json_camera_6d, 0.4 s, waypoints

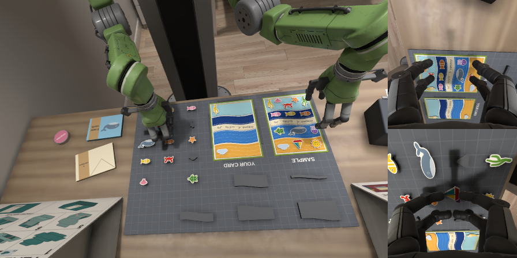R -88 -3 678, 23 45 86, -3 -88 47, 23, tips 18 -21 131, 18 18 131, -18 8 127, -18 -9 127. L 352 -53 580, 15 46 88, 3 88 -47, 76, tips 18 46 147, 18 -46 147, -18 -46 147, -18 46 147. Base. Camera 1415, -15 -46 -88
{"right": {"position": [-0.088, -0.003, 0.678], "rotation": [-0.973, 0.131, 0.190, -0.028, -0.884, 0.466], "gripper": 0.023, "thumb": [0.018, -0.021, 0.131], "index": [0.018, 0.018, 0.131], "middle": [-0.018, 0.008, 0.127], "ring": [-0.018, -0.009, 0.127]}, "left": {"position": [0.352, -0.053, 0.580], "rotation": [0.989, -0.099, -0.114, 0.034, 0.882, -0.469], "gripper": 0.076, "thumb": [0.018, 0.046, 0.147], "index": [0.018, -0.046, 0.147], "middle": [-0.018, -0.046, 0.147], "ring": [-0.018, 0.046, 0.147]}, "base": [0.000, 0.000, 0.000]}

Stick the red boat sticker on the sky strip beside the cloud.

{"right": {"position": [0.062, 0.031, 0.636], "rotation": [-0.972, 0.132, 0.193, -0.028, -0.884, 0.467], "gripper": 0.008, "thumb": [0.018, -0.015, 0.128], "index": [0.018, 0.008, 0.127], "middle": [-0.018, 0.008, 0.127], "ring": [-0.018, -0.010, 0.127]}, "left": {"position": [0.353, -0.053, 0.580], "rotation": [0.989, -0.099, -0.114, 0.034, 0.882, -0.469], "gripper": 0.076, "thumb": [0.018, 0.046, 0.147], "index": [0.018, -0.046, 0.147], "middle": [-0.018, -0.047, 0.147], "ring": [-0.018, 0.046, 0.147]}, "base": [0.000, 0.000, 0.000]}
